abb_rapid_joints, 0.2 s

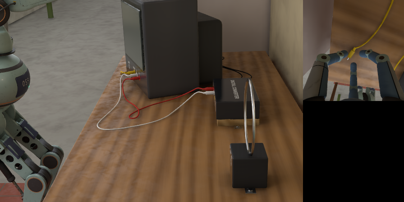R joints -30 65 42 -5 66 136, 576 344 32, 0 -1 -100, -24 -97 1, 34, tips 0 -25 146, 21 13 147, -21 13 146. Torso joints 252. Base. Camera 765 -1733 569, -10 93 -35, 99 8 -6
MoveAbsJ [-29.8,64.6,42.2,-5.2,65.6,135.6], vmax, fine, tool0;
g_MoveTo 33.6;
Set_thumb [0.0,-24.6,146.3];
Set_index [21.3,12.9,146.5];
Set_middle [-21.4,12.6,146.2];
Set_torso [252.3];
Set_base [0.0,0.0,0.0];

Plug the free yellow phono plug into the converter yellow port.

MoveAbsJ [-29.5,66.1,41.6,-4.8,64.5,135.3], vmax, fine, tool0;
g_MoveTo 33.5;
Set_thumb [0.0,-24.6,146.0];
Set_index [21.4,12.9,146.4];
Set_middle [-21.4,12.7,146.2];
Set_base [0.0,-0.2,0.0];
